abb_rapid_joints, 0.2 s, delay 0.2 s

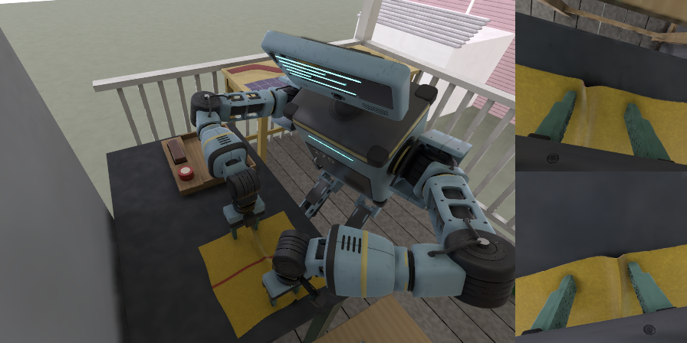R joints 133 20 -103 101 -84 79 3, 487 -49 14, 0 0 -100, -97 23 0, 61. L joints 139 34 -113 99 -79 74 -43, 536 169 13, 0 0 -100, 97 -24 0, 57. Torso joints 298. Base. Camera 780 327 706, -50 -54 -68, -75 67 1
T_ROB_R: MoveAbsJ [133.0,20.4,-102.7,101.3,-83.6,78.9,2.7], vmax, fine, tool0;
T_ROB_R: g_MoveTo 61.4;
T_ROB_L: MoveAbsJ [139.4,33.8,-113.0,98.8,-79.2,74.3,-42.8], vmax, fine, tool0;
T_ROB_L: g_MoveTo 57.4;
Set_torso [298.2];
Set_base [0.0,0.0,0.0];

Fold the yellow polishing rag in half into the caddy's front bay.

T_ROB_R: MoveAbsJ [132.5,20.5,-102.9,101.2,-83.7,78.5,2.6], vmax, fine, tool0;
T_ROB_R: g_MoveTo 39.9;
T_ROB_L: MoveAbsJ [139.1,33.7,-113.3,99.0,-79.8,73.8,-42.4], vmax, fine, tool0;
T_ROB_L: g_MoveTo 35.4;
